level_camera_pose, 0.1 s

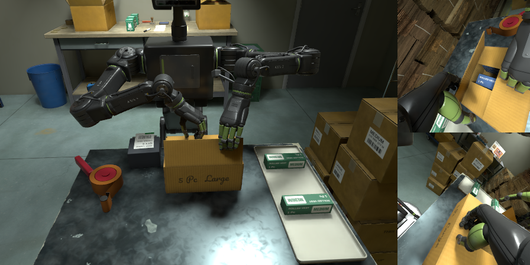R -28 544 864, -7 100 -1, 100 7 5, 19, tips 15 29 124, 21 63 126, 4 64 126, -12 65 122, -28 67 109. L 102 483 757, 10 98 18, 50 -20 84, 79, tips 15 -4 125, 19 -101 126, 4 -94 125, -12 -95 122, -28 -95 107. Base. Camera 680, 0 53 85, 100 0 0
R493636466493600499600507505019t500500500i500500500m500500500r500500500l500500500 L525621439510598518550480584079t500500500i500500500m500500500r500500500l500500500 B500500500

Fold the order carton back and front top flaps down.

R493638466493600499600508506026t499501500i500506501m500509503l499500500 L525625446510598514562483576083t500506499i502505499m500498500r500497500l500497499
